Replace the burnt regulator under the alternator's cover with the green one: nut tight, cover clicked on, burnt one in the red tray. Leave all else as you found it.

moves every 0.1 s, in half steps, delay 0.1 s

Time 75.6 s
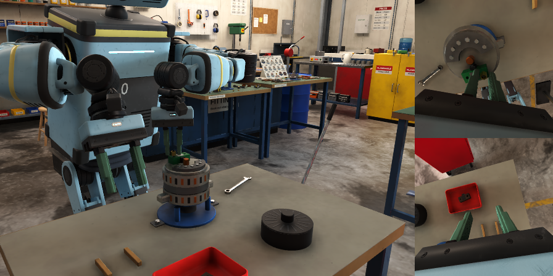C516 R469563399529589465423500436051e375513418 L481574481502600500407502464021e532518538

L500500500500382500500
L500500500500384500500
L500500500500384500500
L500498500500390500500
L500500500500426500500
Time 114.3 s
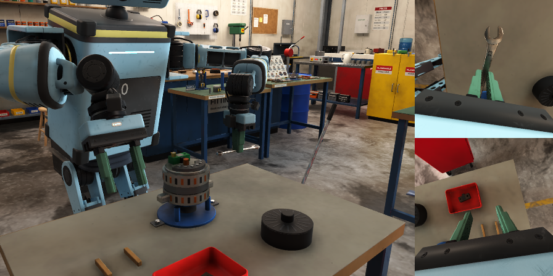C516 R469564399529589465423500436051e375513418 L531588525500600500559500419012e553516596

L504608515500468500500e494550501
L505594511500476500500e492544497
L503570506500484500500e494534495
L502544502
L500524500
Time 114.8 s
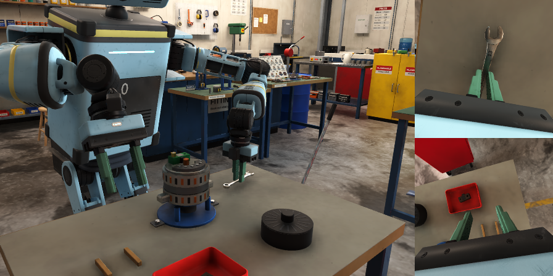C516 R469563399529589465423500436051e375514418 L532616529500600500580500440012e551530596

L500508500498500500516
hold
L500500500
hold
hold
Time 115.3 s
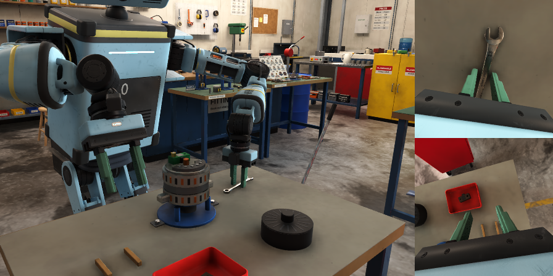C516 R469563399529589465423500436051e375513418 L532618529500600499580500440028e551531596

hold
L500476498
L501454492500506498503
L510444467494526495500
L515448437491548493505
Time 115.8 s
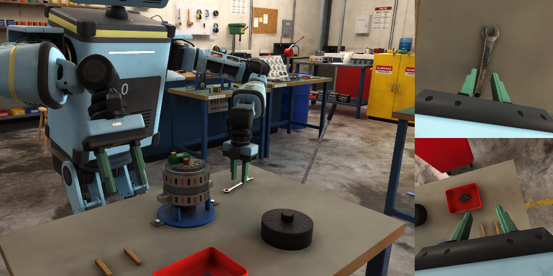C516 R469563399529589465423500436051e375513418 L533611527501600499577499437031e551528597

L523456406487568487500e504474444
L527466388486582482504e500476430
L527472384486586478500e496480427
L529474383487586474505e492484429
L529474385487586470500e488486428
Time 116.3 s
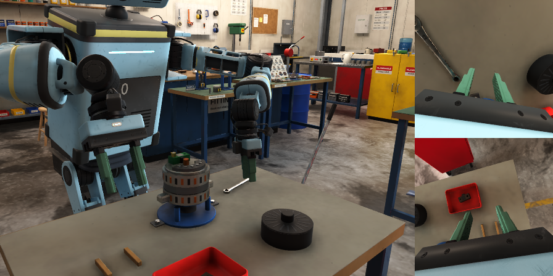C516 R469564399529589465423500436051e375513418 L540601497511598482510481402045e551522578

L529470383490586467505e484484428
L527472384492584463500e480484425
L527474384494582461503
L526474390496576461500
L525474400498568462500
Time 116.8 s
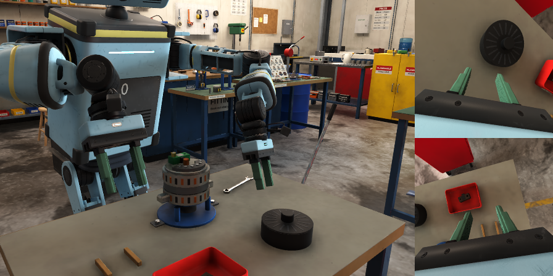C516 R469564399529589465423500436051e375513418 L547593466521591464434486426053e545518558

L521480424497552470500
L514488447498536478500
L507496475499518488500
L503500492498506496503
hold
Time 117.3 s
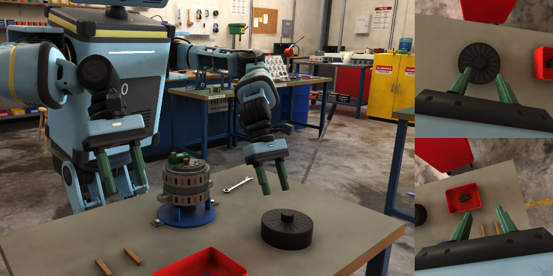C516 R469564399529589465423500436051e375513418 L550589454525587457414499448056e541518550

L500500500500500500500
L500500500
hold
hold
L509516495
L517530490
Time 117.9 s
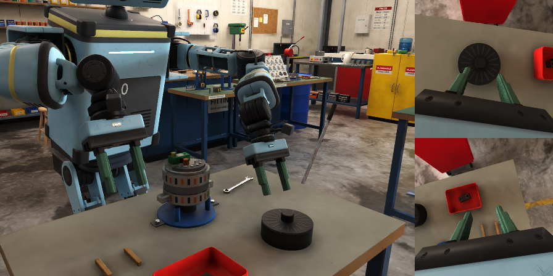C516 R469563399529589465423500436051e375513418 L551590454525587457414499448056e540518550

L522540486
L524538483
L518538482
L514534483
L510530485
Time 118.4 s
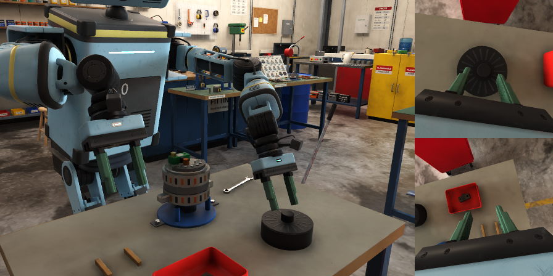C516 R469564399529589465423500436051e375513418 L556600449525587457414499449056e535526544

L507526489
L505514494
L502504498
hold
L500500500500500500460
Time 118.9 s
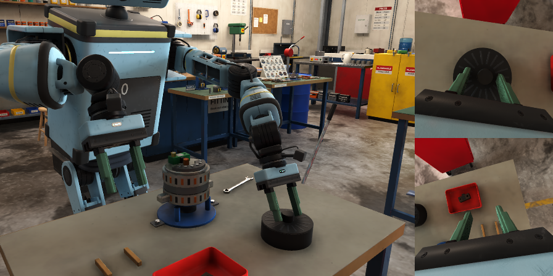C516 R469563399529589465423500436051e375513418 L558604447525587457414499449056e533529542

L500500500500500500460
L500500500500500500460
L500500500500500500460
hold
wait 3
L498476500
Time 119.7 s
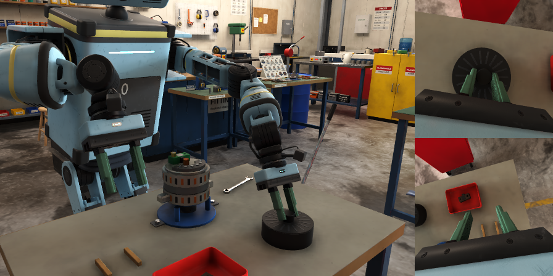C516 R469563399529589465423500436051e375513418 L558604447525587457414499449031e533529542

L492452503
L475426511500504500500e528442521
L451418523502508500500
L437410527500510502500
L426414532502510502500
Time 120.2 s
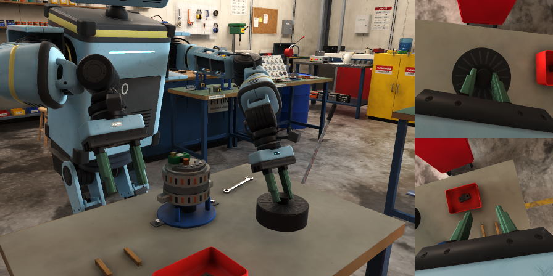C516 R469563399529589465423500436051e375513418 L550588451524587456412500452031e540515549

L426412532502512500500
L424410532502512500500
L424410534500512502500e509440525
L422412533500512502500e505440523
L420416535502512502500e500444516
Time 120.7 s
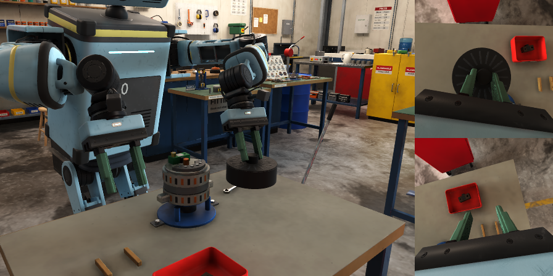C516 R469563399529589465423500436051e375513418 L530564459519587454408499461031e543499557

L415422537502512502500e498450514
L409434540500514502500e495456511
L401454543500516500500e493464505
L399492543500516500500e493482493
L403532541500514502500e492506481
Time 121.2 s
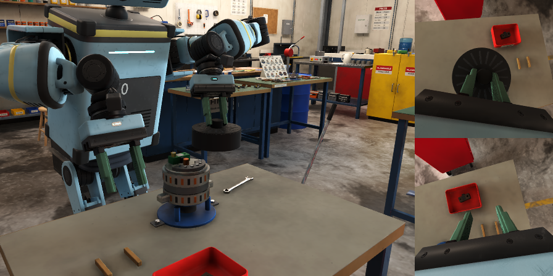C516 R469563399529589465423500436051e375514418 L506548470512587452404499473031e542489558

L424554532500512502500e495522477
L449562520500508502500e495528477
L475562511e498536482
L491546505500502500500
L498528502
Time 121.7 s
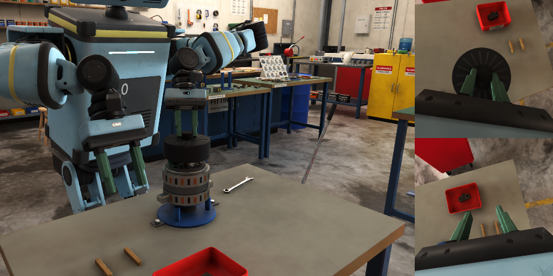C516 R469563399529589465423500436051e375513418 L491561476508587451402498480031e541495554

hold
hold
hold
L500502500
L500506500
L500510500
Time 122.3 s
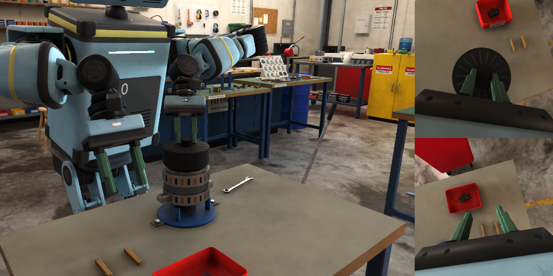C516 R469563399529589465423500436051e375513418 L491565476508587452402498481031e541498553

L500510500
L500512500
L500512500
L500512500
L500508500
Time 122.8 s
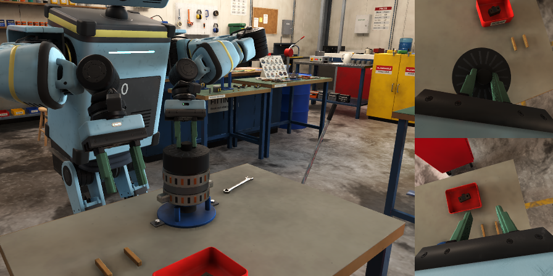C516 R469564399529589465423500436051e375513418 L491568476508587452402498481031e542500553

hold
hold
L500508500
L500514500
L500520500
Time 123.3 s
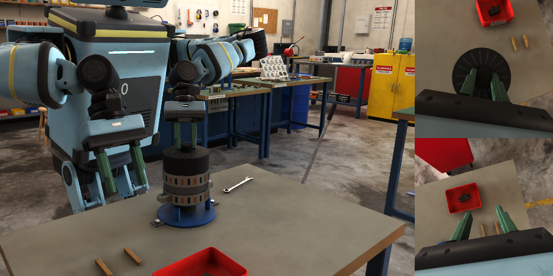C516 R469563399529589465423500436051e375513418 L491569476509587451402499481031e541500552

L500524500
L500530500
L500532500
L502534500
hold
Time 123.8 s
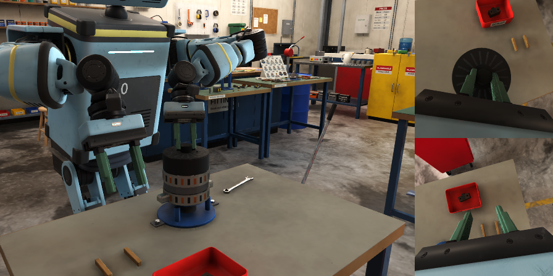C516 R469564399529589465423500436051e375513418 L491569476510586450402500481031e541501552

L502528500
L502520500e498502498
L502512500
L502506500
L502502500
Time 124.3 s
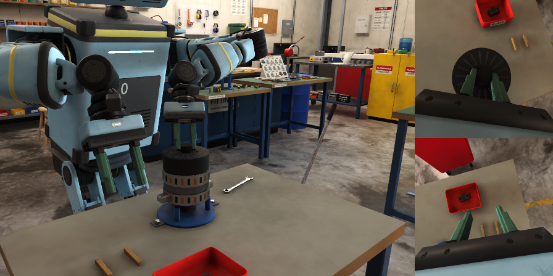C516 R469564399529589465423500436051e375513418 L491569476509586450402500482031e541500552

L502500500
hold
hold
hold
hold
L502500500502496504520
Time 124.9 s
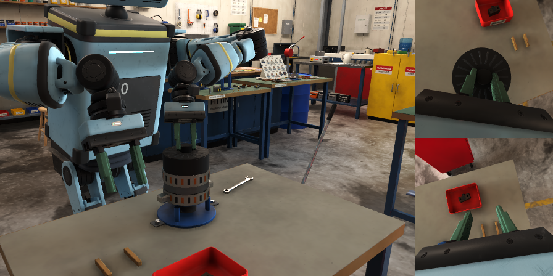C516 R469563399529589465423500436051e375513418 L491569476509587451402500482031e541500552

hold
hold
hold
L498498502
L497480512
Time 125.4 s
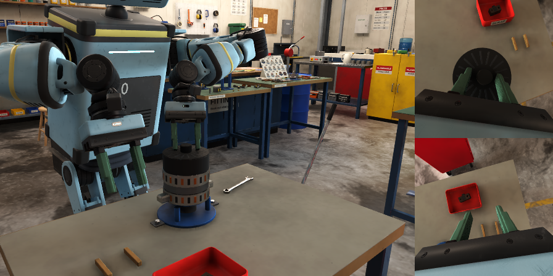C516 R469563399529589465423500436051e375513418 L491569476508587451402498480051e541500553

L498456522
L496432534
L494414540e504440535
L494406540e500432538
L494408536
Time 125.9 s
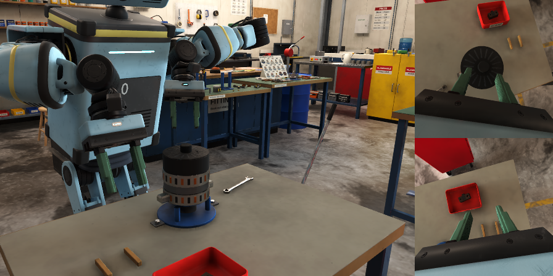C516 R469564399529589465423500436051e375513418 L490550485508587451402498480051e543487561

L497424528
L498448520
L499474510
hold
hold
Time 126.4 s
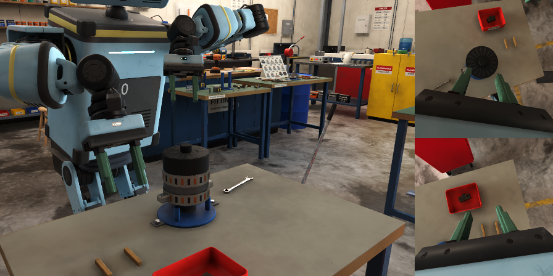C516 R469563399529589465423500436051e375513418 L489538490508587452402498480051e543481566

L500500498
hold
hold
hold
hold
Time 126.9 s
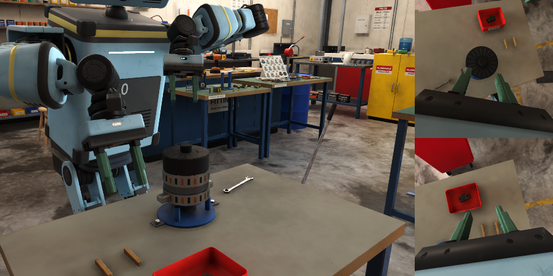C516 R469563399529589465423500436051e375513418 L489538490508587452402498480051e543481566

hold
hold
hold
hold
hold
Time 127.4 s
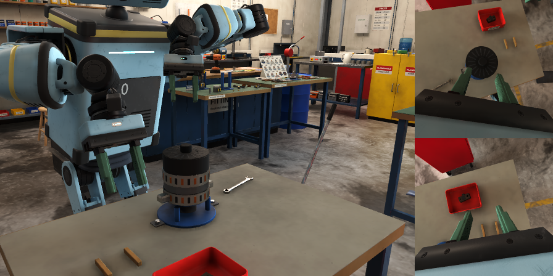C516 R469563399529589465423500436051e375513418 L489538489508587452402498480051e543481566

done
